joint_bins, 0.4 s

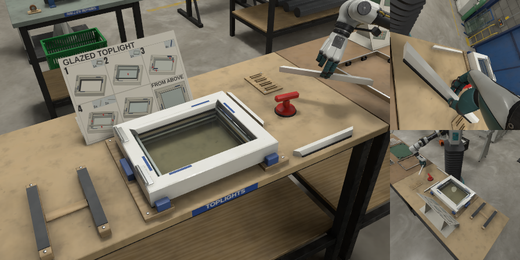R joints 22 64 92 93 -88 -78, 458 -474 1002, 28 -13 -95, 20 98 -8, 12, tips 16 32 124, 24 60 125, 7 59 125, -10 42 56, -22 42 51. Torso joints 361. Base. Camera 607 785 1697, 21 -76 -61, -97 -23 -6

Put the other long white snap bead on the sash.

142 125 126 134 101 105 0 128 128 128 128 128 128 128 128 128 128 128 128 128 128 128 128 128 128 128
